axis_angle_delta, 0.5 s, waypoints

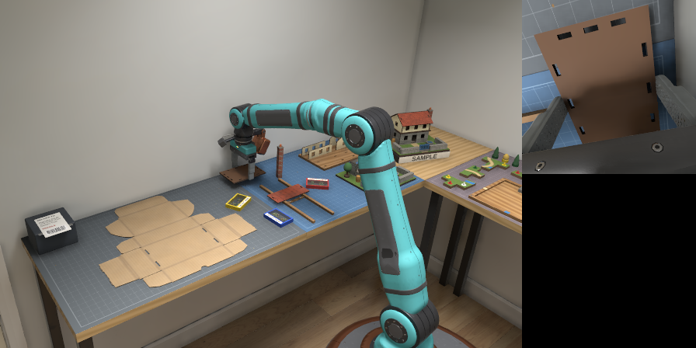R 836 71 39, 1 0 -100, 100 -2 1, 99. Base. Camera -553 1078 942, 69 -55 -47, -61 -79 3

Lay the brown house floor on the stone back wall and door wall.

position: -0.5 -0.8 13.4; gripper: 9.1
base: 0.0 0.0 0.0
